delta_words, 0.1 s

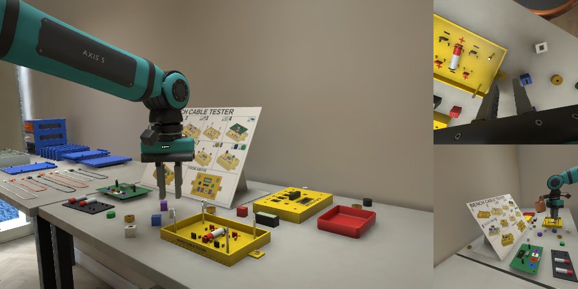R -109 197 693, 0 100 -2, -100 1 6, 24. Camera 281, 0 13 99, 100 3 0

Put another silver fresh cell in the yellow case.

R left 47 down 1 away 32 tipaway 1 ccw 24
